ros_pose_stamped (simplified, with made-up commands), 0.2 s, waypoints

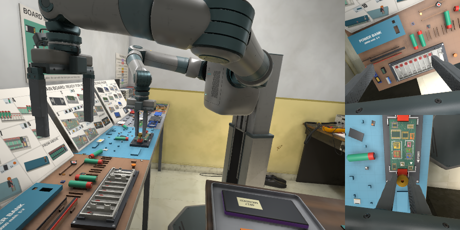R 478 18 59, 0 0 -100, -92 39 0, 24. L 675 403 215, -1 0 -100, -47 -88 0, 128. Base. Camera 533 894 352, -22 -95 -21, -97 21 7
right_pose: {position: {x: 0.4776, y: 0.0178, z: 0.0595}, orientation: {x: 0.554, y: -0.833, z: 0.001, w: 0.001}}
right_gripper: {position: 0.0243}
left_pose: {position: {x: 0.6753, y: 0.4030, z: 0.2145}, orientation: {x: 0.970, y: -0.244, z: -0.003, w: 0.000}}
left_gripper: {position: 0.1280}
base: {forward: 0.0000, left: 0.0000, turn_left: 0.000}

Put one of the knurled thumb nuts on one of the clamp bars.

right_pose: {position: {x: 0.4772, y: 0.0162, z: 0.0576}, orientation: {x: 0.553, y: -0.833, z: 0.001, w: 0.001}}
right_gripper: {position: 0.0004}
left_pose: {position: {x: 0.6754, y: 0.4029, z: 0.2145}, orientation: {x: 0.970, y: -0.244, z: -0.003, w: 0.000}}
base: {forward: 0.0002, left: 0.0000, turn_left: 0.000}
